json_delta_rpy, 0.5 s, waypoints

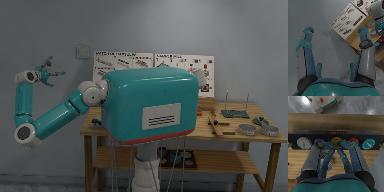R 429 6 70, -1 1 -100, 94 35 0, 13, tips 0 -14 123, 14 0 123, 0 13 123, -13 0 123. L 416 375 383, 72 -69 -7, -69 -72 3, 126, tips 0 73 123, 73 0 123, 0 -73 123, -73 0 123. Base. Camera -1316 671 844, 85 -41 -32, -43 -90 4

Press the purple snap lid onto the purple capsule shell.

{"right": {"position": {"x": -18.5, "y": -39.8, "z": -3.8}, "rotation": {"roll": 0.1, "pitch": -0.2, "yaw": 0.0}, "grip": 0.10, "thumb": {"thumb_x": 0.0, "thumb_y": 0.8, "thumb_z": 0.4}, "index": {"index_x": -0.3, "index_y": 0.0, "index_z": 0.6}, "middle": {"middle_x": 0.0, "middle_y": -0.1, "middle_z": 0.1}, "ring": {"ring_x": 0.1, "ring_y": 0.0, "ring_z": 0.1}}, "left": {"position": {"x": -1.1, "y": -0.4, "z": 1.0}, "rotation": {"roll": 0.0, "pitch": -0.1, "yaw": 0.0}}}
